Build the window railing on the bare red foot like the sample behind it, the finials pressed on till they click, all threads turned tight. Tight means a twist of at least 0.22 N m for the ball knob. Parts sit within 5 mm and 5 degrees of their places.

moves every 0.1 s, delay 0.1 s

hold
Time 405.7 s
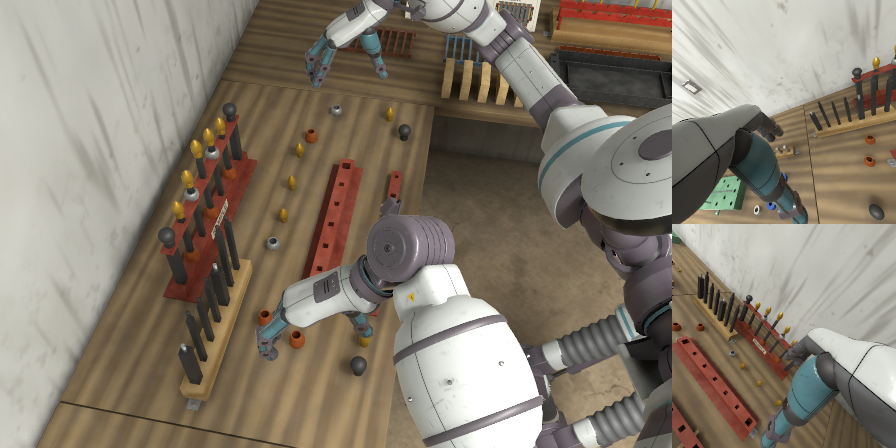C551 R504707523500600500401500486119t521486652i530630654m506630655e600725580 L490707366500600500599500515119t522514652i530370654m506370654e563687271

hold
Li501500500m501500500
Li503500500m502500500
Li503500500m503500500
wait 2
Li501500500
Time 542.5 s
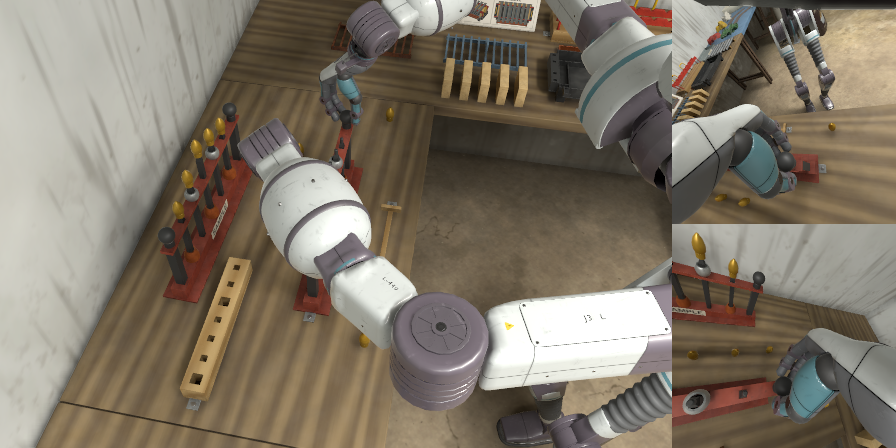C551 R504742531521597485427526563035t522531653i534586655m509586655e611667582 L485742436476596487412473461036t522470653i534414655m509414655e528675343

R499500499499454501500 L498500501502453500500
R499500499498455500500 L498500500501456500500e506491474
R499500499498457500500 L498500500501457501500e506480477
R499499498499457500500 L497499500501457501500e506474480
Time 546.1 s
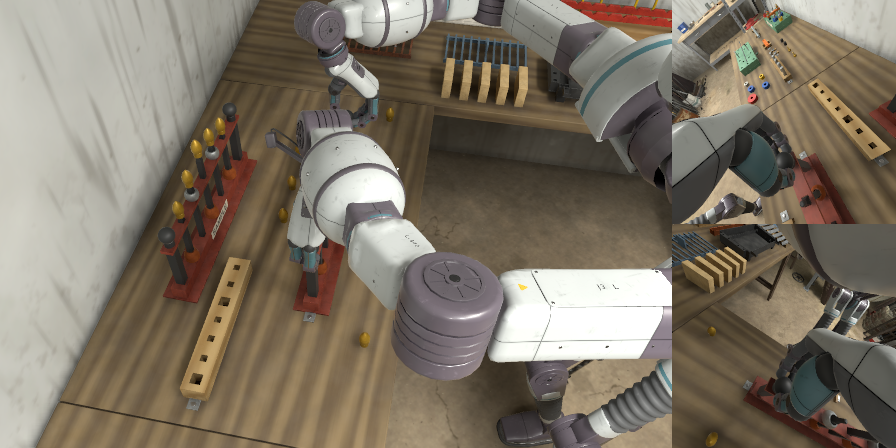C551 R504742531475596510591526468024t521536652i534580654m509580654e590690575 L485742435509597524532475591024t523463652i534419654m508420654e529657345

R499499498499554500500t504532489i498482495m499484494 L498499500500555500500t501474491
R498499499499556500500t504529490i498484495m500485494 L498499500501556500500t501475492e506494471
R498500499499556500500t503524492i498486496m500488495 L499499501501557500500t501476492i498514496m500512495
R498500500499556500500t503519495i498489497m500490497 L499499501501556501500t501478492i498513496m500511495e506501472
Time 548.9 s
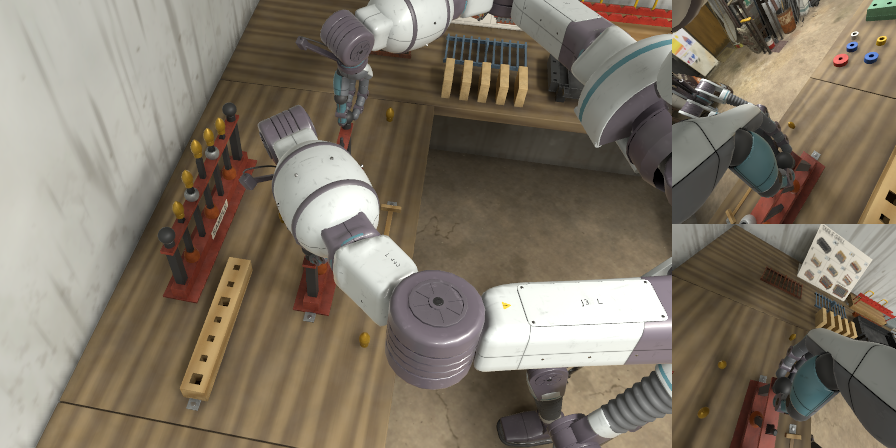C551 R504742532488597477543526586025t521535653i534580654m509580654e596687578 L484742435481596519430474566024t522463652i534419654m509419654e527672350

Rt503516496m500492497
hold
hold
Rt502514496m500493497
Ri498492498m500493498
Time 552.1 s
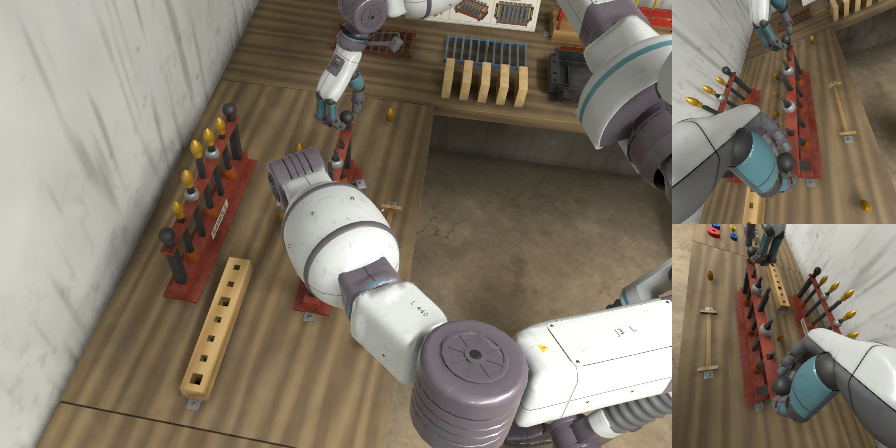C551 R504742532517596520434526429034t522531653i534585655m509586655e612667582 L485741435511596475537473411033t521469653i534415654m509415655e533657324

R501500498500459499500 L499500499500459501500
R502501499500458499500 L500502499500458500500i499500500e501491502
R501500500500456499500 L499500498500456501500e498512499
R501500499501454499500 L499500497500453501500
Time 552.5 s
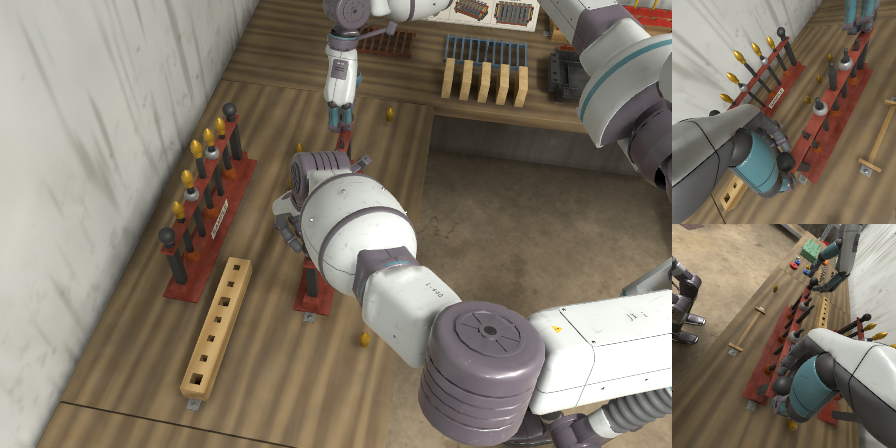C551 R504742531502596526487526404034t522531653i534585655m509586655e604676581 L485741435523596485582473449034t521469653i534415654m509415655e534654325

R502500499501451498500 L499500497500451501500
R502499500501449498500 L500499499500449500500
R503500501501447498500e475522490 L502500499499447500500e494495525
R502500502502446499500 L502500499499445500500e494494530
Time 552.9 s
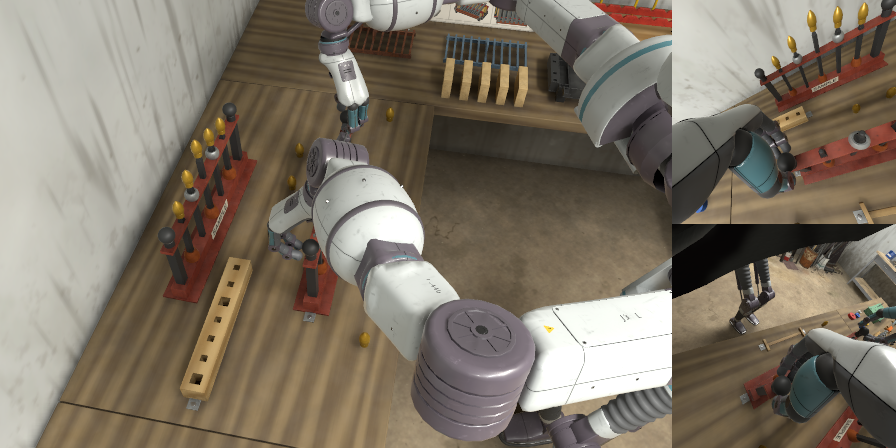C551 R504742531484596521554526420034t522531653i534586655m509586655e595686578 L484741435526596505595473517034t521469653i533415654m509415655e532654331

R502500502502445499500 L502500498499444500500
R502501501502444499500 L502501498498444500500e494503530
R501499501502452499500 L503500499498444499500
R500499501501474499500 L503500501499444499500e495507528
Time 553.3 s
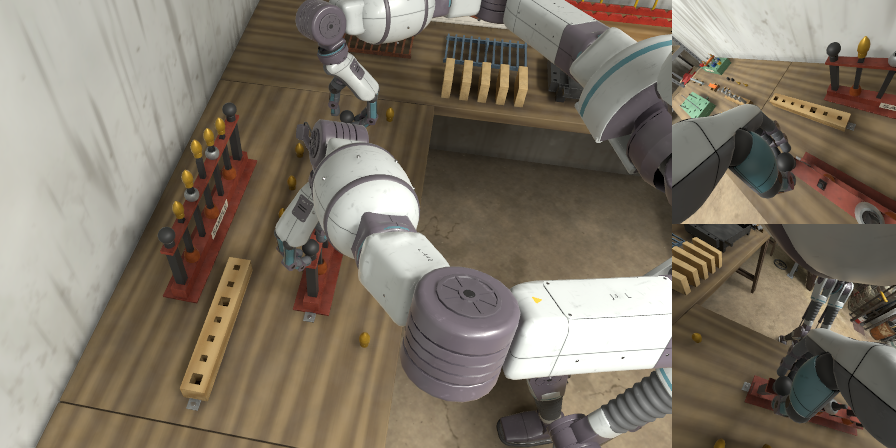C551 R504742531473596504595527484034t522531653i534586655m509586655e590690575 L485741435514597522553474581034t521469653i533415654m509415655e530654342

R501500500501492499500 L503501501499452499500
L502500501499473499500
hold
hold
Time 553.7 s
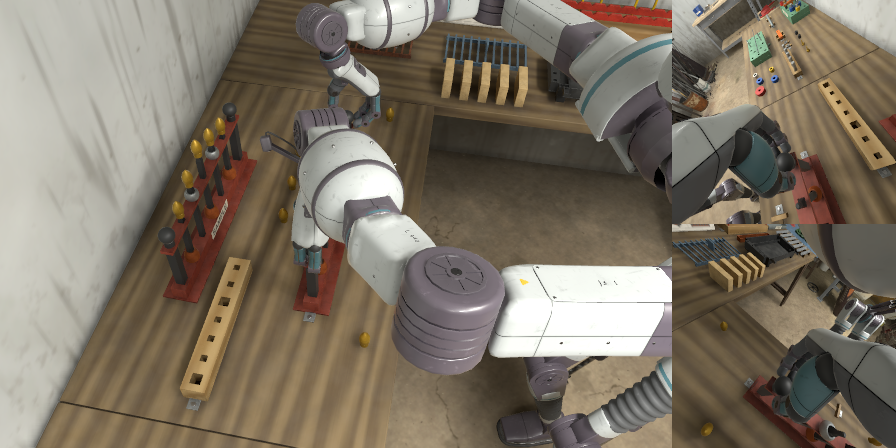C551 R504742531474597501596526498034t522531653i534586655m509586655e589691575 L485741435501597526503474597034t521469653i533415654m509415655e529657348

hold
hold
hold
L499501500
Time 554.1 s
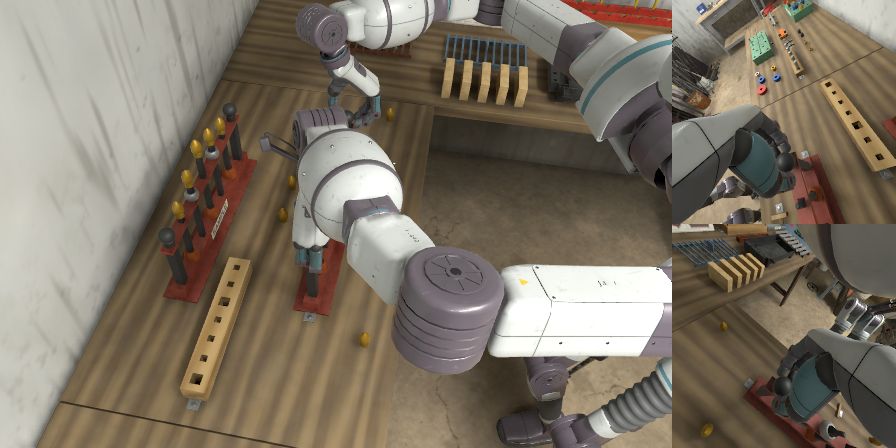C551 R504742531474597502597526498034t522531653i534586655m509586655e589691575 L485741435501597526503474597034t521469653i533415654m509415655e529657348

hold
hold
hold
R500500501t500502501i500496500m500497500 Lt500497500i500502500m500503500
Rt500504501i500494500m500494500 L501500500499500501500t500495500i500504500m500505500
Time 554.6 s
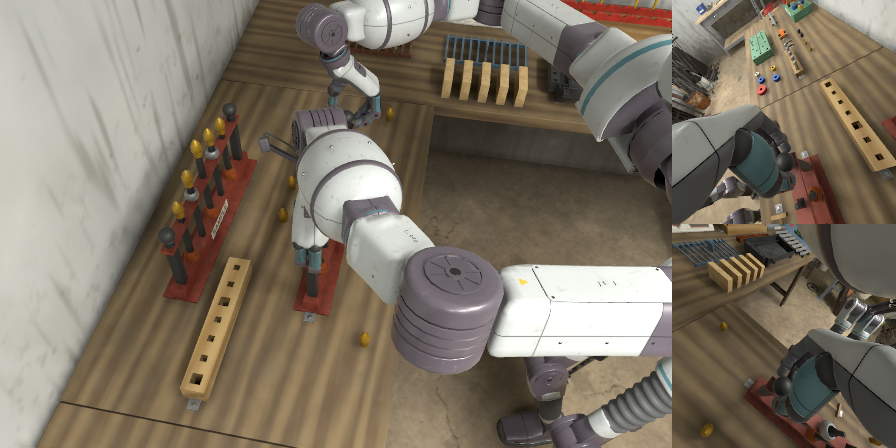C551 R504742531474597502597526498034t522531653i533585655m509585655e589691575 L485742435501597526503474597033t521468653i533415654m509415655e529657348

Rt500505500 Lm500505500
R500500500500502500500t500504499i500498499m500499499 L500500500500502500500t500499500i500499500m500501500
R500500499500512500500i500498499m500498499 L499500500500511500500t502482495i499507498m500508497
R499500499500524500500 L499500500500524500500t504466487i498516495m499515493
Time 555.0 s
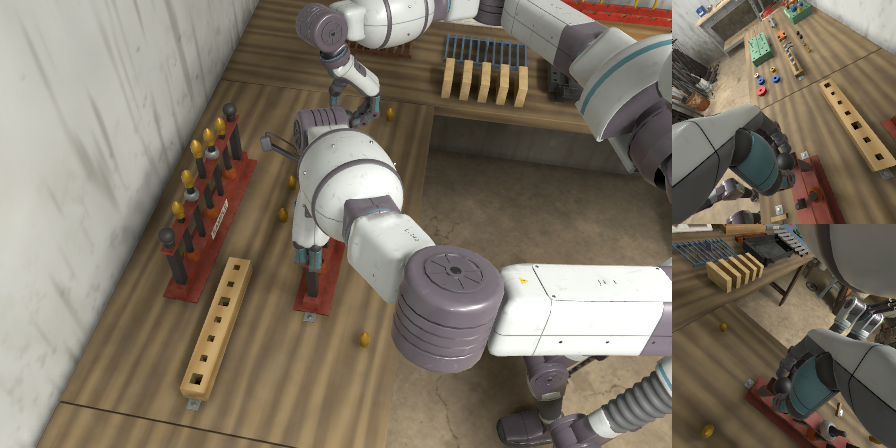C551 R504742531474597504596526491028t521534653i534582655m509582654e589691575 L485742435502597525509475596027t522465653i533417654m509418655e529657348

R499500499500538500500t501506499i499496499m500496499 L498500500500539500500t503470489i498515496m499514494e503491486
R499500499499550500500t502516496i499491498m500492497 L497500500500550500500t502474492m499513495
R498499498499555501500t503525492i498487496m499488495 L498500500500555500500t502473491i498515496m500514495e505492475
R498500498499556501500t503526492i498486496m499487495 L498500500500556500500t502471490i498516496
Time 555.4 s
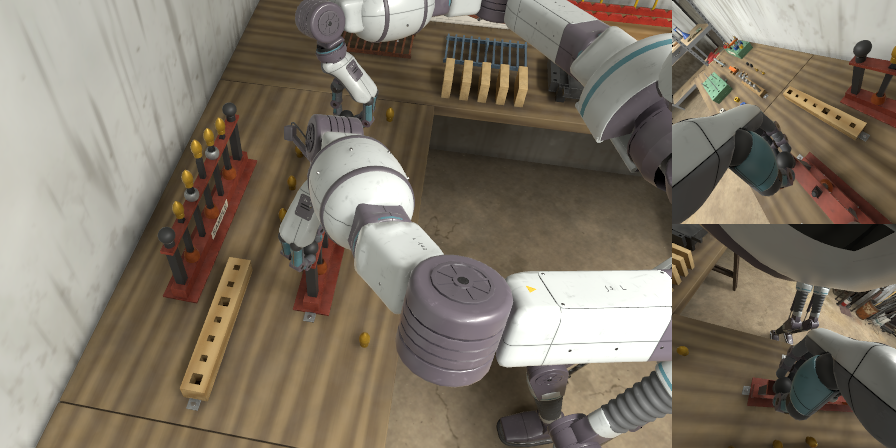C551 R504742531480596517576527441025t521536653i534581654m509581654e591689576 L485742435516597519559475577024t522463653i533417654m508419654e530654343

R498499499499556501500t503523493i498488497m499488496 L498500501500557500500t502472491e506498471
R497499500499556501500t502522493m500489496 L498500501501556500500t502475492i499514496m499513495
R497499501499553501500t502520494i498489497m500490496 L499500502501554500500t501478493i499511497m499511496e506504473
R498499501499550501500t502517495i499491497m500492497 L499500502501551500500t501482495i499509498m499509497
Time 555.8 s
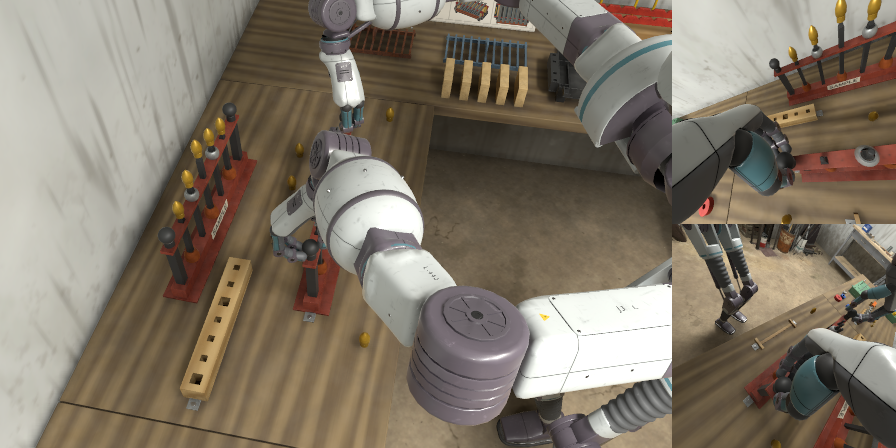C551 R504742531498596528510528404024t521536653i534580655m509581654e600681580 L485742435527596501596474509024t521464653i534418654m509420654e532654332

R498499502499548501500t502515496i499492498m500493498 L500500502501548500500t501484495i498508498m500507497e504503484
R498499502499545502500t502513497i499493498 L500500502501545500500t501486496m500506497e503503488
R498499502499543502500 L500500502501543500500t501487497i499507498m501505498
R499499502500543501500t501512497m499494498 L501500502501543500500i499507498
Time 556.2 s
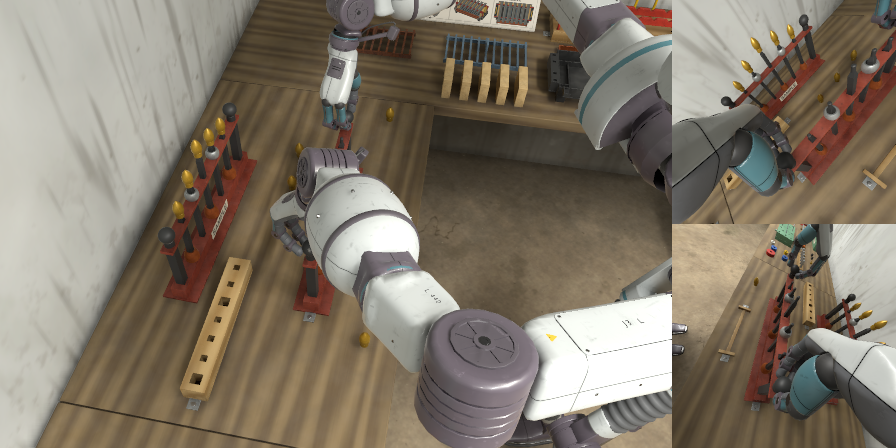C551 R504742532515596523447527420025t522536653i534581655m509581655e609670582 L484742435521596483580473446025t521464653i534418654m508420654e533655325

R499500502500543501500t501511497i499493498e515481501 L501500501501543500500t501484496i499508498m500507498e499520495
R499500502500543501500t501510498i499494499m499495498 L501500501501543499500t502483495i498509498m500507497
R500499503500543502500m500495498 L501500501500543499500e497517505
R500500502500543501500 L501500501500544499500t501485496i498508498e496513510
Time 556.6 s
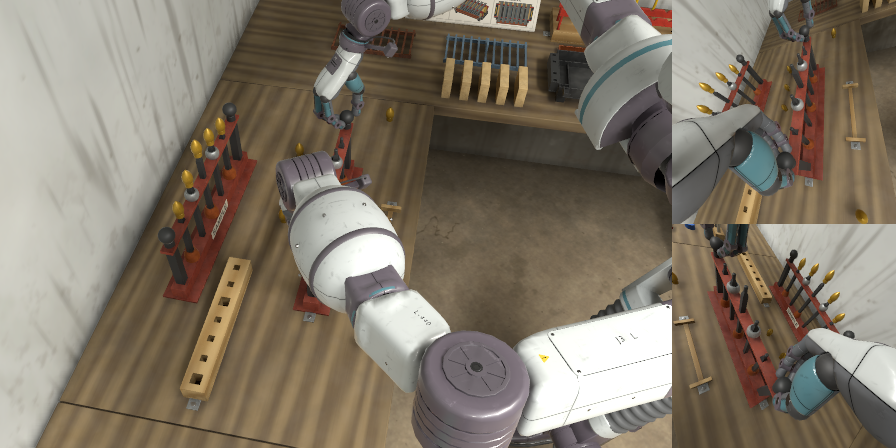C551 R504742532526596507407527474025t522536653i534581655m509581654e616661582 L484742435506596474525473407025t521464653i534418655m509419654e533665324

R501500502500544501500t501509497 L502500501500544500500
R501500502500545501500t500508498i499495498m500496498 L502500501500545500500e494518517
R501500502501546501500t501507499i499496499m500497499 L502500501500546499500
R501500502501548500500t501508498i499495498m500496498 L502500500499548499500e494512525
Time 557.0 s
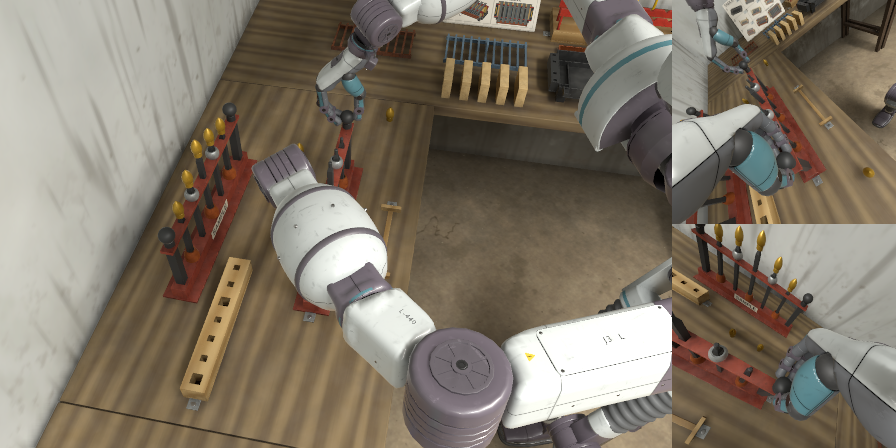C551 R504742532524597491411526536026t522535653i534581655m509581654e615661582 L484742435489597476462474411025t521464653i534418655m509419654e530672330

R501499502500551500500t501514497i498493498m500493498 L502500500499551500500
R502500502500553500500i498492498 L502500500499554500500e494504530
R503500501501555500500 L502500499498556500500t501484495i499509497
R503500500501556499500 L502500498498556500500e496497528
